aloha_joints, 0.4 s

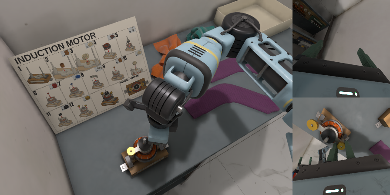R joints 112 65 -83 125 -90 93 60, 410 -287 950, 1 1 -100, 0 -100 -1, 24. L joints -37 7 -8 127 -1 -25 0, 172 197 652, 63 -16 -76, 18 98 -6, 110. Torso joints 416. Base. Camera 411 -63 1507, 8 -54 -84, -99 -15 0
[-0.637, 0.118, -0.147, 2.220, -0.023, -0.430, 0.003, 1.00, 1.947, 1.130, -1.455, 2.185, -1.570, 1.618, 1.049, 0.21, 0.416, 0.000, 0.000, 0.000]

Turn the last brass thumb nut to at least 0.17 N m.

[-0.639, 0.118, -0.147, 2.223, -0.023, -0.430, 0.003, 1.00, 1.952, 1.133, -1.454, 2.192, -1.565, 1.623, 1.942, 0.17, 0.415, 0.000, 0.000, 0.000]
